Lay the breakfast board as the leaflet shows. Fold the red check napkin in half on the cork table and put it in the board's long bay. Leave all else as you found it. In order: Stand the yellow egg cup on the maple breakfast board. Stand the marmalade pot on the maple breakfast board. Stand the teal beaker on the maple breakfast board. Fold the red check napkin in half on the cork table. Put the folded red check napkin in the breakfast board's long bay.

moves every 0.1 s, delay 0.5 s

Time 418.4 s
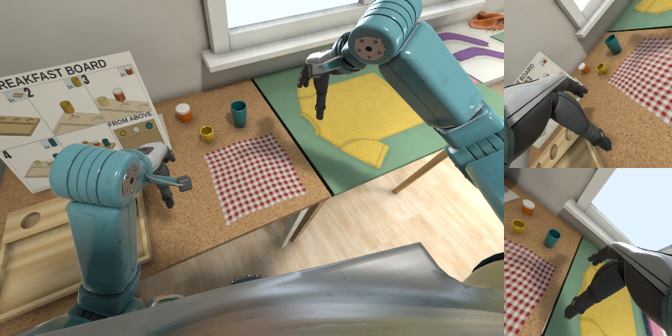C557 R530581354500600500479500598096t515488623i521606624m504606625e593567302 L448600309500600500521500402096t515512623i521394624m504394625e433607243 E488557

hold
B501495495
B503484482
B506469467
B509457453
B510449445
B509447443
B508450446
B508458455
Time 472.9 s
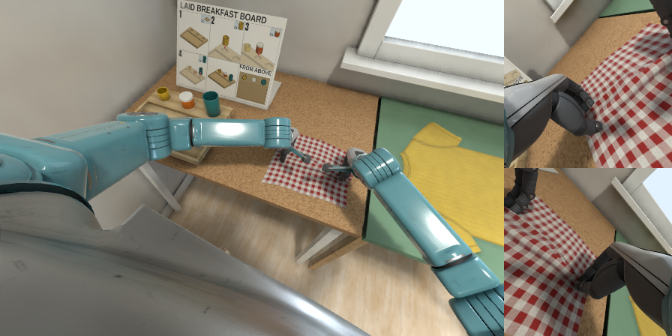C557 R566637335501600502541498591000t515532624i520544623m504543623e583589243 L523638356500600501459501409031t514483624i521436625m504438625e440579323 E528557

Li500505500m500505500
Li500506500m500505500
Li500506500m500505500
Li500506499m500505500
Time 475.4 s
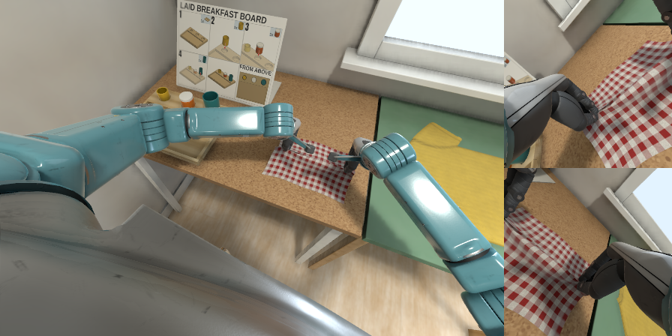C557 R566626335501600502541498591000t515532624i520544623m504543623e586586245 L523628356500600501459501409000t515466623i522458623m504456624e439576325 E528557

R510465526501500499500 L508462525e511480510
R510466526 L507463524e512480509
R510470524 L507468522
R507481518501500500500 L505480518501500500500
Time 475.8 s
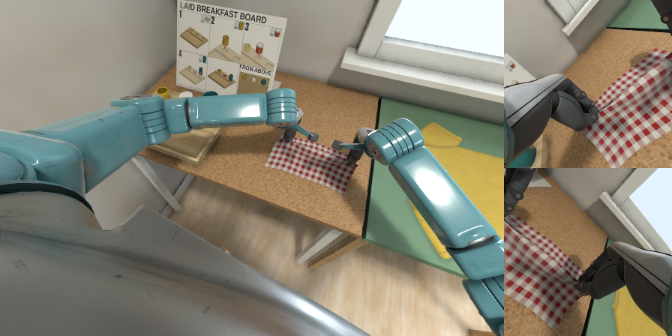C557 R568619340501600502541498591000t515532624i520544623m504543623e586583249 L524620361501600502459502409000t515466623i522458623m504456624e440573327 E528557

R505496512 L503495512502500500500
R502515505502500499500 L501514504502500499500
R500528498503500499500 L499528498502500499500
R496535489503500499500 L495535490503499499500
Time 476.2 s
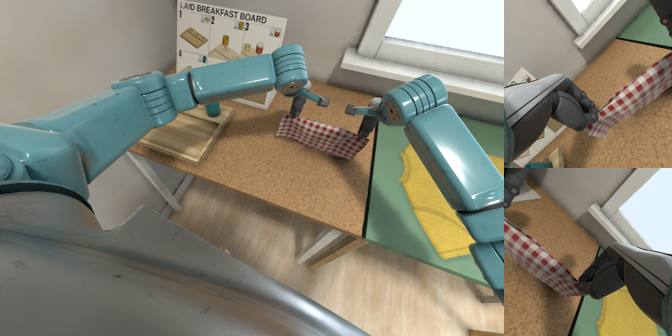C557 R572604351501600502541497591000t515532624i520544623m504543623e585573258 L528604371501600502459502409000t515465622i522458623m504456624e445564331 E528557

R493533482503500499500 L492533483503500498500
R489529476503500498500 L489529476503500498500
R488526473503500498500e507521475 L488526472503500499500e481515492
R487525471503500499500 L487525471503500499500
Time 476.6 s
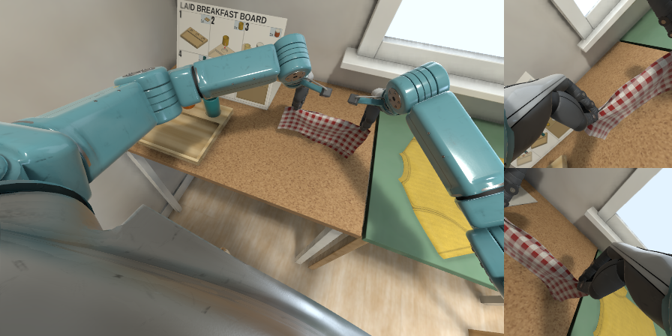C557 R573605355502600504541495591000t515532624i520544623m504543623e583570262 L529605375502600504459505409000t515465622i522458623m504456624e447563332 E528557

R487525471503500499500 L487525471503500499500
R487525471503500499500 L487525471503500499500
R487523471502500499500 L487523471503500499500
R488519472501500499500 L488518472
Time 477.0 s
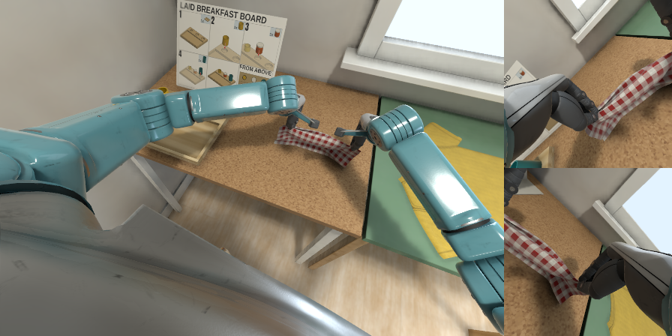C557 R570619347504600509541490591000t515532624i520544623m504543623e584580254 L526618367504600509460510409000t515465622i522458623m504456624e442571328 E528557

R488514473 L488514474e488507492
R489510474 L488511474500500500500e489505493
R489508475500500500500 L488508475e490506493
R491506479 L490506479
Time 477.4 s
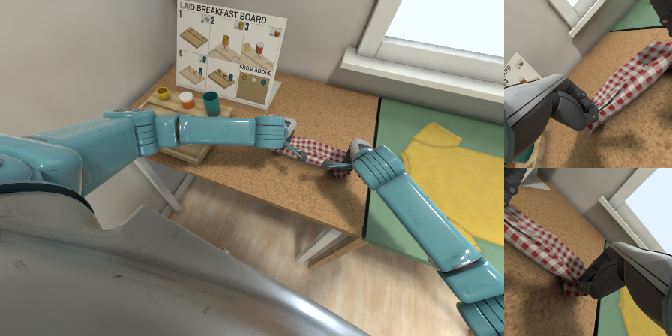C557 R564629335506599513540485590000t515532624i520544623m504543623e585589242 L520629355506599513460515410000t515465622i522457623m504456624e434578324 E528557

R493505485 L493505485
R497503492 L497503492
hold
R500500500 L500500500
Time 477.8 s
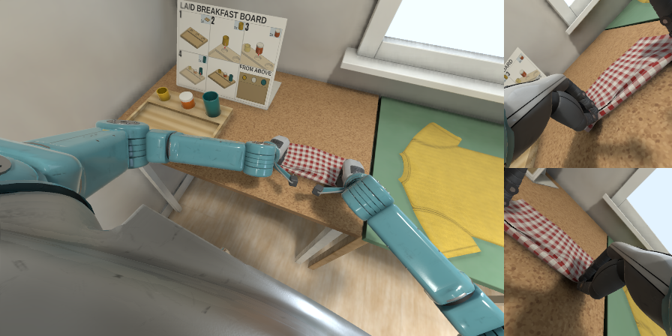C557 R559635324506599514540484590000t515532624i520543623m504543623e585594233 L515635344507599514460516410000t515465622i522457623m504456624e429582320 E528557

hold
Rt502517495i500490496m501497499 Lt502487496i497508496m500504497
Rt503523492i499487493m501495498 Lt502481493i497512494m501506496
Rt503524491i499486492m501495497 Lt503480492
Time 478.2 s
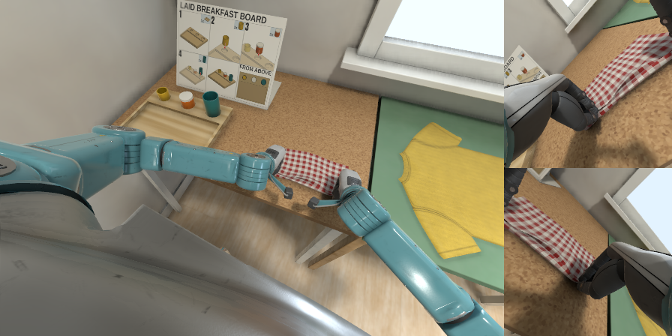C557 R557636318506599515540484590000t515532624i520543623m504543623e585596228 L513636338507599515460516410000t515465622i522457623m504456624e426584317 E528557

Ri499485492 Lt503480492
Ri498486493 Lt503481493m502505497
Rt502515495i499495497m500503499 Lt502488496i500503498m501498499
Rt500502499i500511502m500514502 Lt501501500i501487502m500489501
Rt500493501i500522502m500519502 Lt501509502i501480503m499479502
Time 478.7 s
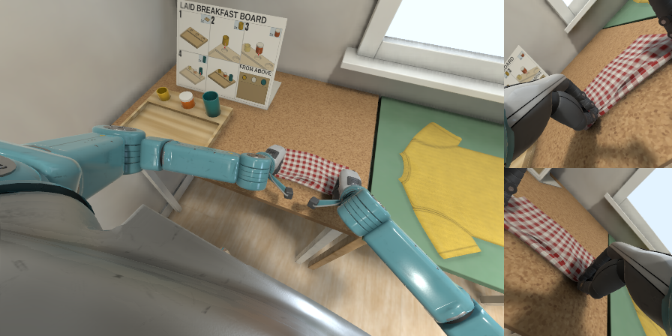C557 R557636318506599514540484590000t515533624i520544623m505543624e585596228 L513636338506599514460516410000t515464622i521457623m503457624e426584317 E528557

Rt500491501i500521501m500520502 Lt501512503i501481502m499482502
Lt500509502i500486501m500488501
Ri500505500 Li499494500m500495500
Rt500499500
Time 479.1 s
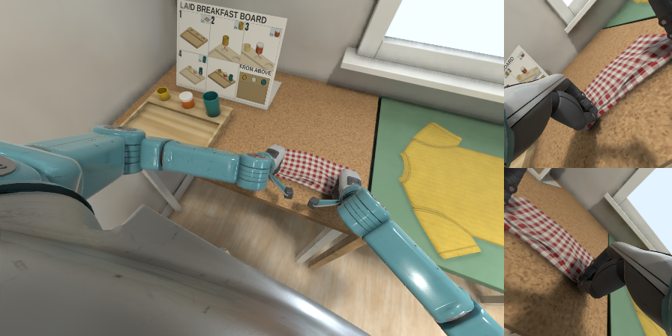C557 R557636318506599514540484590000t515534623i521545624m504545623e585596228 L513636338506599514460516410000t514463622i521455624m505454624e426584317 E528557

hold
hold
R500499499t500497500i500503500m500504500 L500499499t500502500i500498500m500498500
R499495498t500495500i500505500m500505500 L499495498t500505500i500495500m500495500
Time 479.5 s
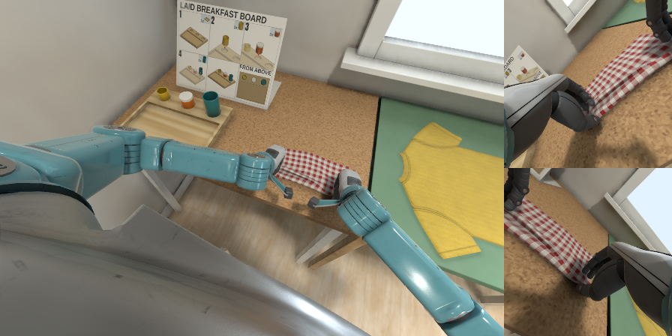C557 R557636318506599514540484590025t515527624i521567625m504566625e585596228 L512636338506599514460516410024t515473625i522434626m504434626e426584317 E528557

R499491496e505497501 L498491497
R498488496 L498488496
R498489496 L498489496
hold
R500498499
hold
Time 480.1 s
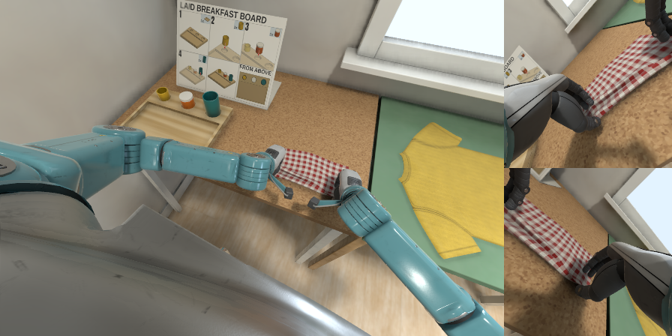C557 R557635318506599514540484590032t515524624i521570625m504571625e585596228 L512635338506599514460516410030t515476625i521431626m504431626e426584317 E528557

L500499500
R500501500 L500500500
R500504501 L501504502
R500508501499500500500 L502508503499500500500
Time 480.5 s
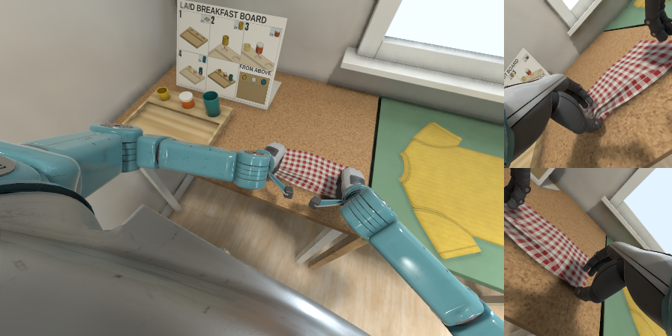C557 R556631316507599514540484590036t515521624i521573625m504572625e587595228 L512631336506599514460516410036t515478625i521428626m504428626e425583318 E528557

R500511501 L502511503
R500512501499500501500 L502512503499500501500
R500511501 L501511502
R500508501 L501508501
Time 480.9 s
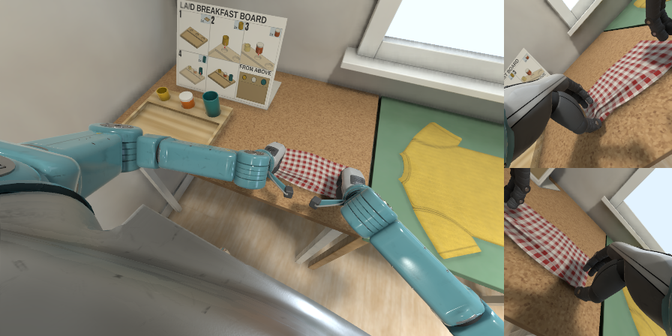C557 R556631316506599514540484590036t515521624i521573625m504572625e587595228 L512631337506599514460516410036t515478625i521428626m504428626e425583318 E528557

R500504500
Rt501503500i500497500m500497500 Lt501494500i500505500m500504500
R501502501t501504500i500495500m500495500 L500502501t501493500i500507500m500506500
R501502502m500495500 L501502502i500507500m500506500
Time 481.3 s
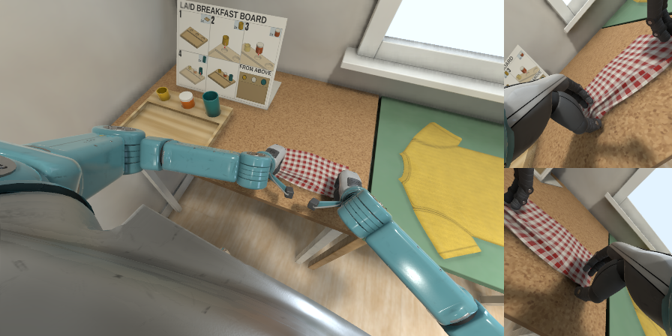C557 R556636317506599513540486590036t515521624i521573625m504572625e586596228 L512636338505599513460514410036t515478625i521428626m504428626e426584317 E528557

R502503503t501504500i500495500m500495500 L501503504t501493500i500507500m500506500
R502503504i500495500m500495500 L502503505t501493500i500507500m500506500
R503503505t501505500i500495500m500495500 L502503505t501492499i500507499m500506499
R503503505t501501500i500495500m500495500 L502503506t501490499i500507499m500506499e501497502
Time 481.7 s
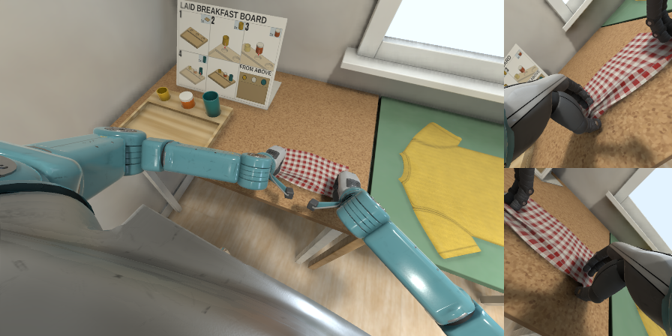C557 R556637317505599513540486590035t514522624i521572625m504572625e585596228 L513637338506599513460514410034t514478625i521429626m504429626e427584317 E528557

R503503505i500495500m500495500 L501503506t501491499i500506500m500506500e501497503
R503504505i500495500m500495500 L501503505t501493499i500505500
R503504504i500495500m500495500 L501502504t500493500i500506500m500505500
R504504504i500495500m500495500 L502502505i500506499m500505500
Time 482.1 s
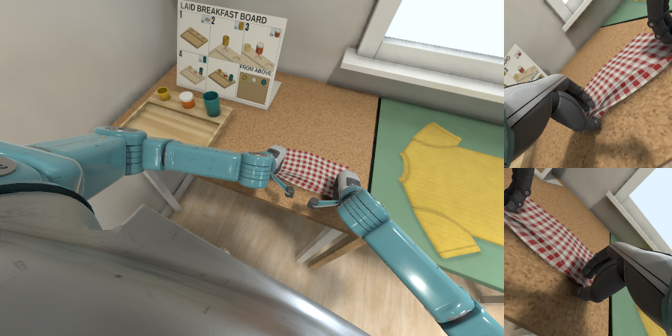C557 R556637318505599513540486590028t514521624i521565625m504564625e586596229 L513637339505599512459514410022t514475625i521440626m504438626e427584318 E528557

R504504505i500495500m500495500 L502502505t500492500i500506499m500505500
R503505505i500494500m500494500 L501503505t500490499m500505500
R503505504i500494500m500494500 L501503505t501489499m500505500
R503505503i500493499m500494500 Lt501488498
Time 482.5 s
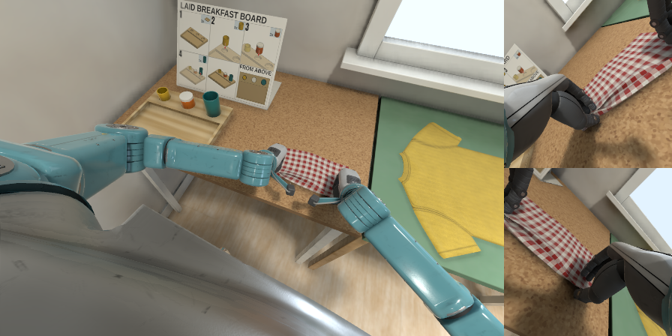C557 R557637319505599512540487591026t514517625i521558626m504558625e585596230 L514637340505599513459514410008t515469625i521447626m504444626e428583319 E528557

Rt501511499i500496498m500499499 Lt501489498i500499500m500502499
Rt501516498i500495498m500498498 L500503503t501485495i499504498m500504497
Rt502521496i499493497m500497497 Lt502480493i499509496m500506496
R502502501t502520496i499492497m501496498 L500501502t502477491i499512495m501508496
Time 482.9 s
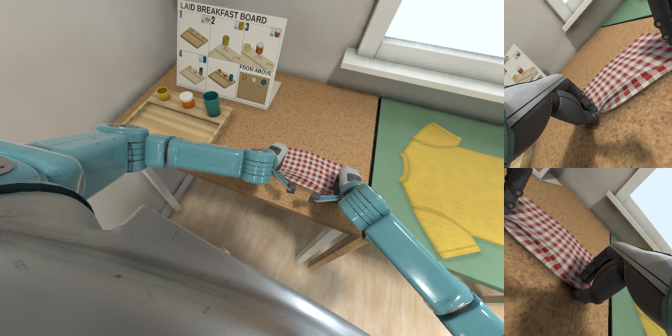C557 R558637321505599512540487591021t514516625i521553626m504551626e585595231 L514637341506599513459514410000t514466626i521452625m504450626e429583319 E528557

R501495501t501513497i499493497m501496499 L500496502
R500487501t501512497m500496499 L499488501
R500479500t501512497m500496499 L499479500
R500475500t501513497e507492506 L500475500
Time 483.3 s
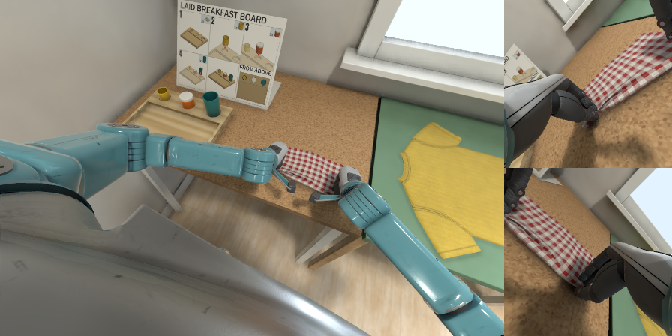C557 R558637321505599512540487591007t515525624i521546624m504547624e585595231 L515637342506599513459514410000t515463626i521450625m504451626e429583319 E528557

R500477500i499492496 L500478500
R500484500t501513496 L500484500
R501492500t501513496 L500492500
R500497500t502513496 L500497500
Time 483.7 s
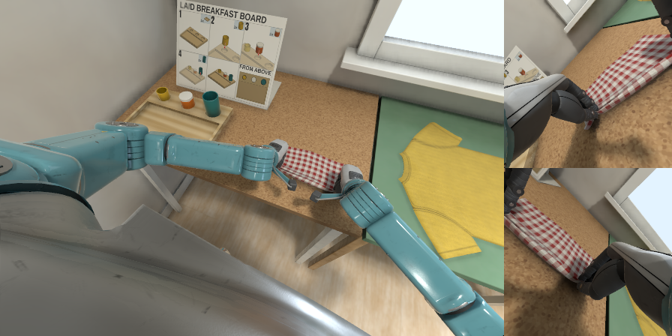C557 R558634321505599513541486590000t515531623i520544624m504544624e585595230 L514634342505599513460514410000t515461625i523451625m505451626e428582319 E528557

R500500500
hold
R500500501 L500499501
R502495504 L502495504
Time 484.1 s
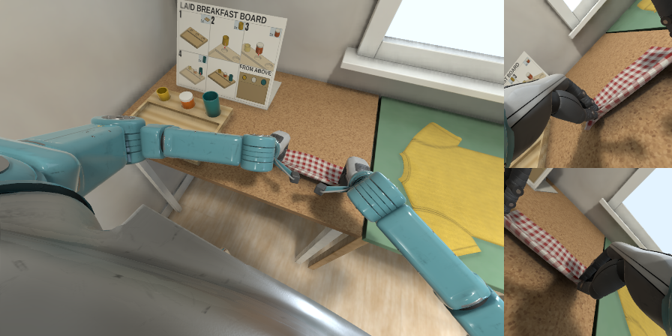C557 R558626321506599513541486590000t515532624i519546624m504544624e587593233 L514625342506599513460514410000t515461625i523451625m505451626e428580321 E528557

R504488508 L503489508
R506479514 L506480513e505489509
R509471519 L508472518500500499500e507485512
R510467522 L509467521e508484512
R511466523501500499500 L509466522501500500500e510484511
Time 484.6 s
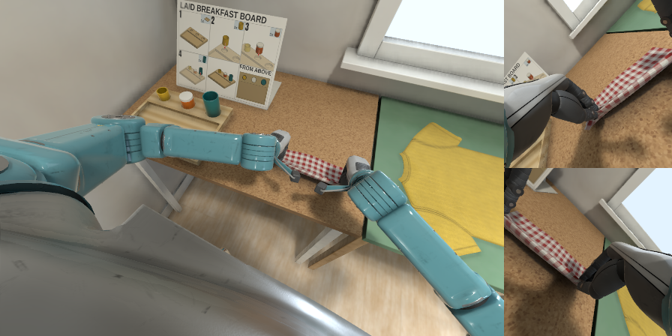C557 R558625321506599513541486590000t515532624i519546624m504544624e587592233 L514625342505599513460514410000t515461625i523451625m505451626e428580321 E528557

R510466523 L509466522e510483511
R510470521 L509469520
R507478515 L506477515
R504486509 L503486509
